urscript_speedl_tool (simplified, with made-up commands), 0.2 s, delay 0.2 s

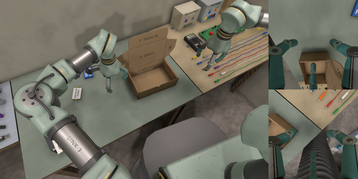R 355 569 507, -1 100 0, 63 1 -78, 83, tips 0 -55 147, 41 24 147, -40 23 147. L -96 622 429, 2 100 2, -77 0 64, 92, tips 0 56 147, 46 -27 147, -46 -26 147. Base. Camera 763, 1 85 52, 100 -1 0

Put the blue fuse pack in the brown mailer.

right: speedl(in_tool([0.001, 0.000, -0.002, 0.00, 0.00, 0.00]), a=5)
right: rq_move(162)
right: set_thumb([0.000, 0.043, 0.000])
right: set_index([-0.017, -0.009, 0.000])
right: set_middle([0.012, -0.006, 0.000])
left: speedl(in_tool([0.054, 0.105, 0.005, 0.00, 0.03, -0.63]), a=5)
left: rq_move(99)
left: set_thumb([0.000, -0.008, 0.000])
left: set_index([0.023, -0.013, 0.002])
left: set_middle([-0.028, -0.018, 0.002])
set_base([0.000, 0.000, 0.00])
